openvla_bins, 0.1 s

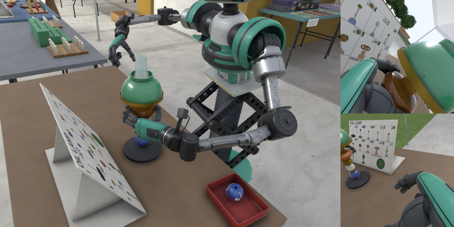R -207 -242 1115, 47 88 1, -69 37 -63, 75, tips 15 1 125, 24 92 126, 6 91 125, -10 40 66, -22 39 60. L -92 -13 808, -23 -54 81, 97 -9 22, 82, tips 17 1 125, 25 -95 125, 7 -96 125, -10 -43 56, -22 -42 51. Base. Camera 618, 5 -84 -55

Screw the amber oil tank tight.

128 128 128 128 128 128 200 128 128 128 128 128 128 128 128 128 128 128 128 128 128 128 128 128 128 127 149 141 178 128 128 128 128 128 128 128 128 128 128 128 128 128 128 128 128 128 128
